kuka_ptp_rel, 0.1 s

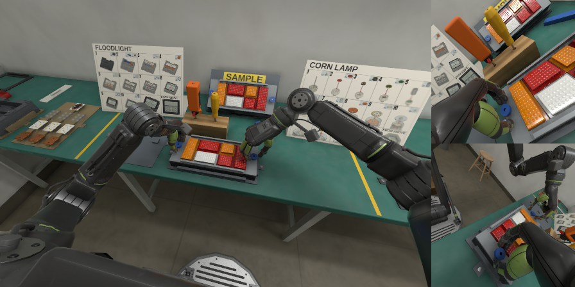R joints 73 27 -72 81 106 -79 -62, 470 -42 60, 0 0 -100, -37 93 0, 27, tips 15 26 124, 23 68 125, 6 68 125, -10 40 62, -22 40 55. L joints 29 40 -21 123 34 -97 35, 467 236 58, -1 0 -100, -100 1 1, 37, tips 15 -21 124, 24 -73 126, 6 -73 125, -10 -40 66, -22 -39 60. Torso joints 350. Base. Head 12 48. Camera 100 17 513, 65 14 -75, 21 -98 0

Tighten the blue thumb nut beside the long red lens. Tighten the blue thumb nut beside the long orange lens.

R: PTP_REL {A1 1.84, A2 -3.39, A3 -1.98, A4 -5.25, A5 1.98, A6 -5.74, A7 -10.52}
R: GRIP(27.0)
R: SET_ring({ring_x 0.1, ring_y 0.0, ring_z 1.2})
R: SET_little({little_x -0.1, little_y -0.1, little_z 1.2})
L: PTP_REL {A1 0.08, A2 0.00, A3 0.02, A4 0.05, A5 0.05, A6 -0.11, A7 0.02}
L: GRIP(37.2)
